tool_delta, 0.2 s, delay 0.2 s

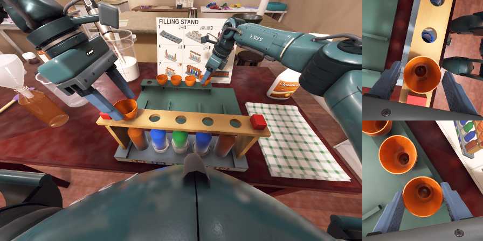R 115 310 530, -31 94 14, 43 0 90, 55. L -133 186 208, 35 93 -4, -9 -1 -100, 63. Base. Head 5 50. Camera 394, 0 76 65, 100 0 0

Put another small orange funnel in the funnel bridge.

R508479444501500497497 L510456478502500495500 B500500500
